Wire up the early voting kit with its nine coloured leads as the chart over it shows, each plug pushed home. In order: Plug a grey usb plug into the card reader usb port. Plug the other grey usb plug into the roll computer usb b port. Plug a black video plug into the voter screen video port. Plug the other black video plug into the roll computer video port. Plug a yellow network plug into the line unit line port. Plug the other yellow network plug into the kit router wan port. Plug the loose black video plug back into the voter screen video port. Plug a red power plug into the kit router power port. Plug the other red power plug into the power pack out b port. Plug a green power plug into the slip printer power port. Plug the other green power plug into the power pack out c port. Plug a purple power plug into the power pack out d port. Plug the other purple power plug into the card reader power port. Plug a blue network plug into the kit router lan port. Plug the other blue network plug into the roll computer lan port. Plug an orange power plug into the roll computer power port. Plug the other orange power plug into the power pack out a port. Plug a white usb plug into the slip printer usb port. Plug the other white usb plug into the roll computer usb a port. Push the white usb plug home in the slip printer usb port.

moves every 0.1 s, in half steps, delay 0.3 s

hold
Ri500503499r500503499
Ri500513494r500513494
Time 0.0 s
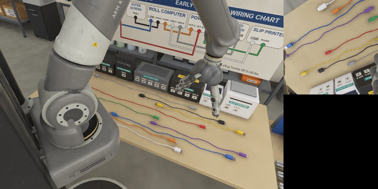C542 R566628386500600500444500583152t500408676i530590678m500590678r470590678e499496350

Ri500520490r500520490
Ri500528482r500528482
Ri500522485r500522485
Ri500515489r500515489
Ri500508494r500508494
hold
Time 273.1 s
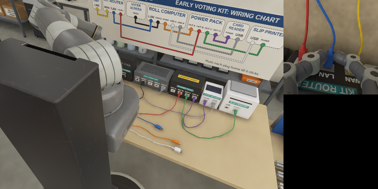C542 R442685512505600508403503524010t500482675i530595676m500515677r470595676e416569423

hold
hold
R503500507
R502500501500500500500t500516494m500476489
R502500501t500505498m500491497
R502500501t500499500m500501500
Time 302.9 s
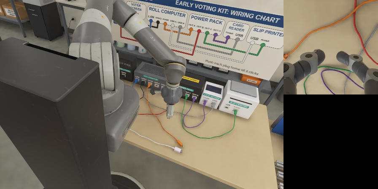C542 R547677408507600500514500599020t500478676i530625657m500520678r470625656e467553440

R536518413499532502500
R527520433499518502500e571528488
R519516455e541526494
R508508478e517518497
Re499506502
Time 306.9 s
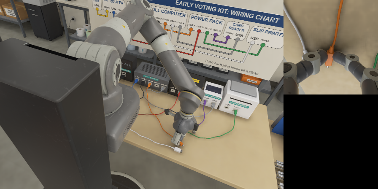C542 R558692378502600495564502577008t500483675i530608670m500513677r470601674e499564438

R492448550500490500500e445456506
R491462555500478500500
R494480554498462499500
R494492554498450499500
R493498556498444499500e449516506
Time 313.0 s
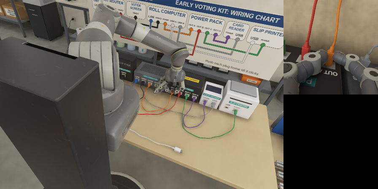C542 R558684462506600508403504523007t500484675i530603673m500514677r470596676e466574441

Rt500494501i500509492m500507501r500509493
Rt500497500i500505496m500503500r500507495
Rt500499500i500505496m500501500r500505496
Rm500499500r500502498
Rt500501500i500502498
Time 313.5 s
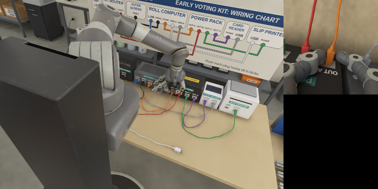C542 R558684463506600507403504523021t500477676i530621660m500521678r470621660e467574441

Rr500501499
Rr500503498
hold
R498496499
R498490496
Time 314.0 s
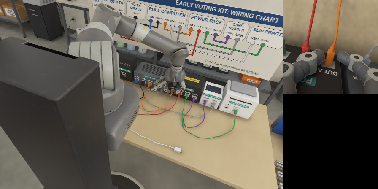C542 R558684463506600507403504523021t500477676i530623658m500521678r470621660e467574441

R495480489
R492468480
R491464464500508500500t500497500m500502500e478478500
R491470443498520499500
R493482422497534501500
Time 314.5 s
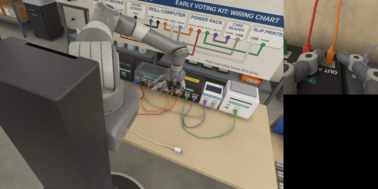C542 R558682461506600508403504523020t500477676i530623659m500521678r470624657e465572441

R498494408498548503500t500499500
R501500401498556503500e504486501
R500502398496558502500
R499502400496558502500
R501502401499558502500e529488500
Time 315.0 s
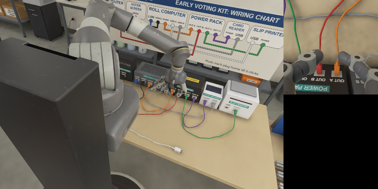C542 R556676441507600505415503552025t500475676i530623659m500523678r470625657e462565441

R500502398499558502500e533488501
R500502398498558503500e543488501
R502502399498556503500e557488498
R500504398498556503500e561494496
R502500399499556502500e565494494
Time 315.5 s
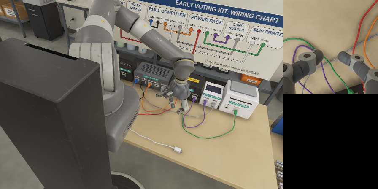C542 R556676415507600501451503587025t500475676i530623659m500523678r470625657e468561441

R500502398501556503500e573496492
R501506401501550503500
R501516403499538502500
R501520418499522502500e568524486
R499518441e546530490
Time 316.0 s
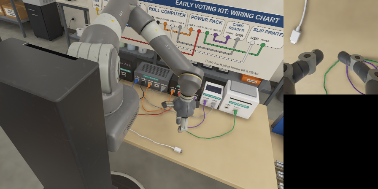C542 R557677387503600498505502600025t500475676i530623659m500523678r470625657e486559440

R499512466
hold
hold
R500500500
hold
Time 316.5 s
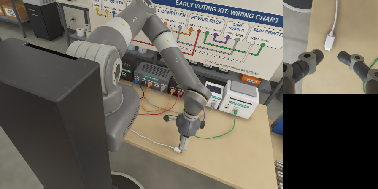C542 R557681367502600497523502597025t500475676i530623659m500523678r470625657e502564437

R497504501
R493512503500502500500
R487524505
R481534506500504500500
R482534505
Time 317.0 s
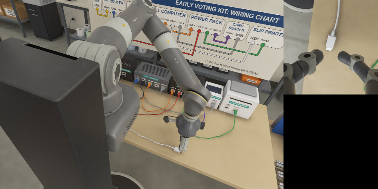C542 R557682367502600497523502597025t500475676i530623659m500523678r470625657e502564437

R491526503
R496520502e496518502
R497518501e499518502
R500516500e500514500
R501510498
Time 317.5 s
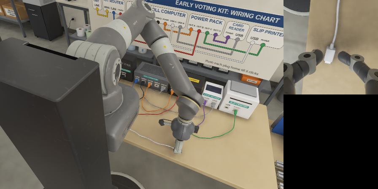C542 R553689368502600497526502597025t500475676i530623659m500523678r470625657e501568437

R501508498
hold
R500506500t500505500i500502498m500496501
hold
hold
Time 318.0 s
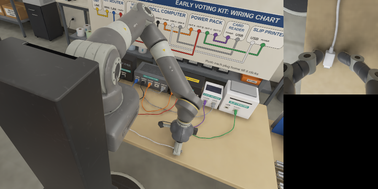C542 R553692368502600497525502597024t500475676i530623659m500522677r470625657e502571437

Rt500505500m500496500
Rt500505500m500496500
Rt500505500m500499500
Rt500503498i500502498m500495498r500499501
Rt500507497i500498501m500488496r500493506
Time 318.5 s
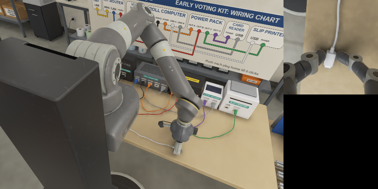C542 R553692369502600498526502597017t500479676i530622660m500520678r470625657e502570437

Rt500510495i500494505m500482493
Ri500492506r500492506
Rt500510496i500494505r500492506
Ri500495503r500492506
Ri500498501r500492505
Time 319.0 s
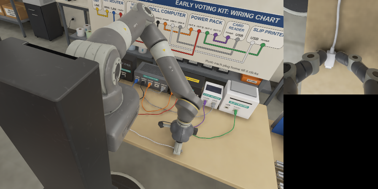C542 R553692368502600497526503597013t500481675i530617664m500518677r470620661e501571437

Ri500498501r500492505
Ri500494503r500492505
R500502500i500494504r500492505
R500498500i500494504r500492505
R502490501i500495503r500493504
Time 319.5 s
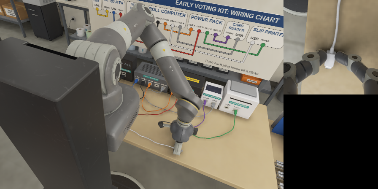C542 R553692368502600497526503597013t500481675i530608670m500517677r470607670e501571437

R502476501i500499501
R508462506
R523448513e492462502
R538444522500496500500i500504497r500499500e493464500
R551448528500490500500e499470497
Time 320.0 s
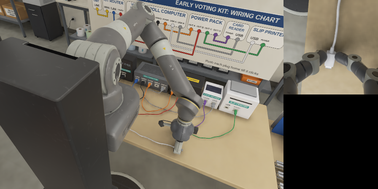C542 R553690369502600497526502597013t500481675i530601674m500517677r470598675e501568437

R562462533500478500500e504486498
R573480538498462499500i500499501r500498501e506510499
R580494543499450497500i500496502
R581498544499444497500
R581498544501442496500i500500499r500499500
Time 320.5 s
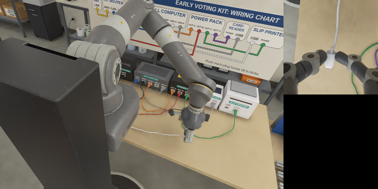C542 R564676375502600498517502599013t500481675i530606671m500517677r470596676e500560437

R581500544501442496500i500498501e525530493
R583500545501442496500i500496502e528534490
R581500544502444497500
R583498542502444497500
R583498542503444495500e540522481
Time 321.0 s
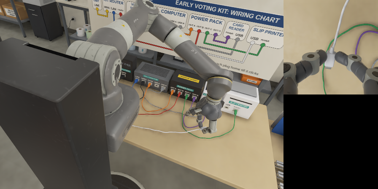C542 R587675387505600499464503593013t500481675i530603673m500517677r470594677e506567436

R581498544503444495500i500498501e542526478
R583500545502444497500e548524473
R579504545504448498500e554520467
R569510545504454498500e549520468
R556518549503468495500e541524472
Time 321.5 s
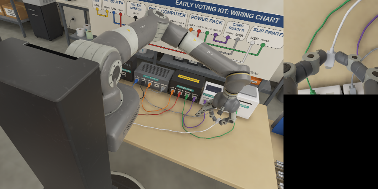C542 R610675400507600504420503560013t500481675i530598675m500517677r470594676e518574430

R540534552502486497500e528530478
R527538553e516530484
R520532548
R517518539
R511510527
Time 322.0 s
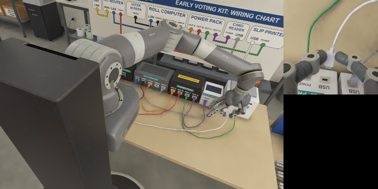C542 R627679414506600507404503528013t500481675i530597676m500517677r470594676e530581422

R507504515
R503500507
hold
hold
hold
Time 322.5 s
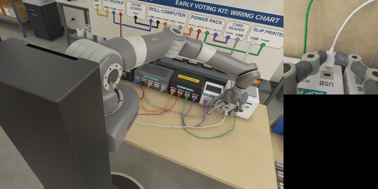C542 R631685423506600507404504528013t500481675i530597676m500517677r470594676e533585419

R501500503
R501500506
R503500509502498501500
R504500512
R506500512
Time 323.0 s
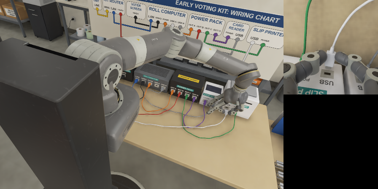C542 R631685424507599508404504528013t500481675i530597676m500517677r470594676e533585419

R505500511
R505500511
R503500509
R503500507
R503500507
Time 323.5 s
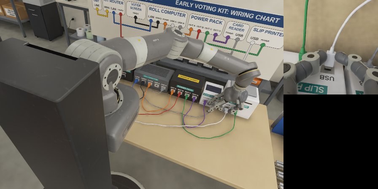C542 R633685427506599509404503528013t500481675i530597676m500517677r470594676e535585418

hold
hold
R503500507501500498500t500512495m500481492r500501499
R503500509504498498500t500519491i500500499m500471486r500502499
R504500512t500521491m500469485
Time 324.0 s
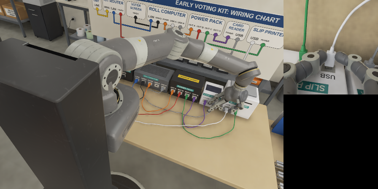C542 R633685427506599508404503528013t500481675i530597676m500517677r470594676e535585417

R504500515504498498500i500499500r500501500
R505500518504496498500i500498501r500499501
R504500519506496499500
R504500522506498499500
R504502519504498498500
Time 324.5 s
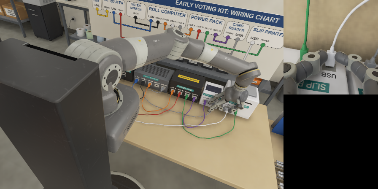C542 R634685428507599510404504526011t500483675i530597675m500517677r470596675e535585417

R502500518
hold
hold
R502500508
R501500503500500500500t500519491
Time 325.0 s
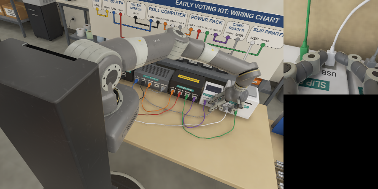C542 R634685429507599512403504525011t500483675i530596676m500517677r470595676e536585417

R501500503500500500500t500513494i500507497m500477490r500508496
R501500503t500502499i500517491m500493498r500517491
Rt500493501i500526483m500504501r500528482
Rt500492501i500521485m500506501
Rt500492501i500514489m500506501r500518486
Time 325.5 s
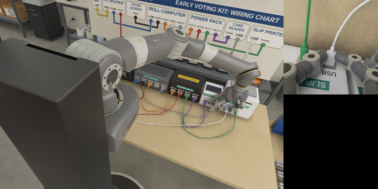C542 R634684429507599512403504524012t500482675i530602673m500517677r470602673e536585417

Rt500496501m500504501r500514488
Rm500501500r500505495
hold
hold
Rr500502498
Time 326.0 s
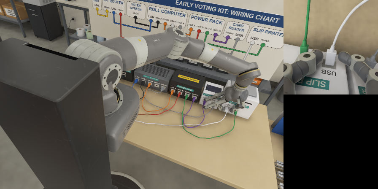C542 R634685429507599512403504524026t500474676i530624658m500524678r470623659e536585417

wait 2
R498492496r500504496
R496482492
R490470483
R481464475500498500500r500503497
R454468478499490502500e460478533
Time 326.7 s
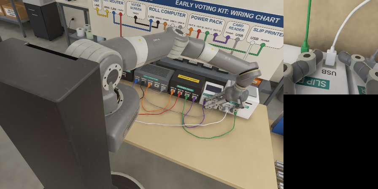C542 R634683428507599512403504525026t500474676i530624657m500523678r470622660e535584417

R428480484497482501500
R408490492497474501500
R395498498497470501500r500503497
R389502499496468502500e413496545
R388502500496468502500e409498540
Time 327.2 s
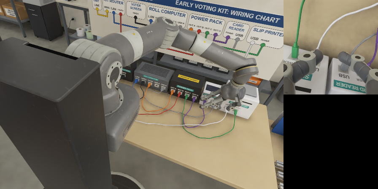C542 R622676423507599513401505515026t500474676i530624657m500523678r470621660e526578425

R390502501496470502500r500503497e411494533
R390502501498470503500e413496527
R390502501498468503500e409498522
R388504500496468502500r500503497e403500518
R389504499496468502500e404502512
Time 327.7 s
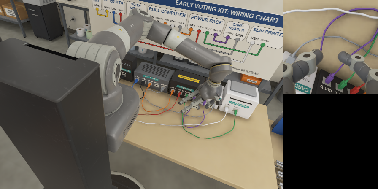C542 R591676423503599512401505485026t500474676i530624657m500523678r470620661e501576437

R391502500497468501500r500503497e403498506
R391502500497470501500r500503497e400496501
R390502501496470502500r500503497e397500494
R390500501496468502500e400500487
R392502501499468502500r500505496e396496482
